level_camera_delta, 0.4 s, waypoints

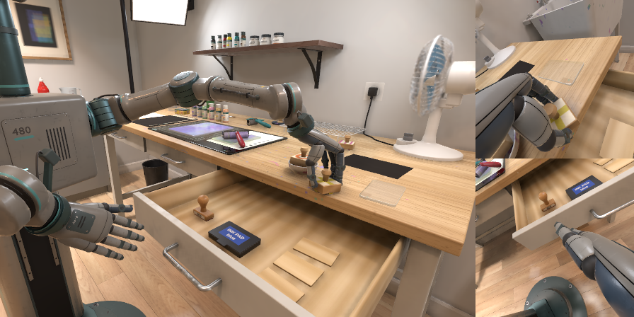R -306 305 475, -47 55 69, 87 44 24, 26, tips 56 104 74, 27 140 92, 5 150 97, -18 141 93, -40 120 81. L 220 243 571, 5 98 -18, -97 0 -24, 48, tips 17 -14 123, 21 -78 124, 4 -75 125, -12 -74 120, -28 -75 108. Camera 383, 0 31 95, 100 -1 0

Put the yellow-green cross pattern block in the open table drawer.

R500500500500500500501t501500500i500500500r500500500l500500500 L499484500499499500485t498465489i499509499m501528490r500505499l500500500
